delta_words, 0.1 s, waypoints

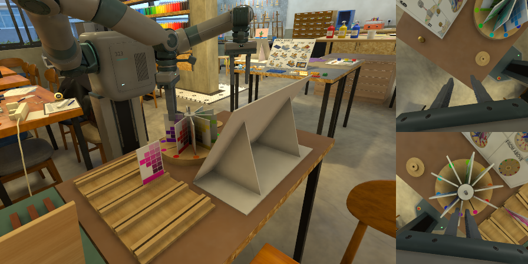R -109 299 779, 0 100 -1, -15 -1 -99, 18. L 173 242 1019, 0 100 0, -100 0 0, 52. Base. Camera 431, -2 43 90, 100 6 0

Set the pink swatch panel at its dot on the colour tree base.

R left 1 up 33 near 3 tipaway 0 L right 0 tipaway 0 B500500500
